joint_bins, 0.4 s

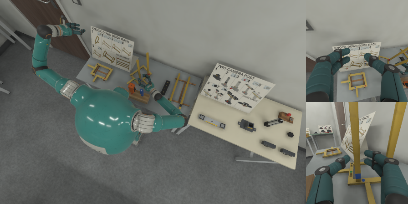R joints 39 49 -67 101 -134 -21 -91, 433 -3 116, 46 89 0, 89 -46 0, 34, tips 0 -25 145, 12 25 146, -12 25 146. L joints 16 78 49 124 -94 89 -69, 416 419 493, 81 -15 -57, -18 -98 0, 33, tips 0 26 145, 12 -24 147, -12 -24 147. Torso joints 465. Base. Camera -111 -350 1295, 30 13 -94, 42 -91 1

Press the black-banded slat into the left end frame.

102 149 144 148 136 125 116 68 128 128 128 128 128 128 128 128 128 128 128 128 128 128 128 128 68 128 128 128 128 128 128 128 128 128 128 128 128 128
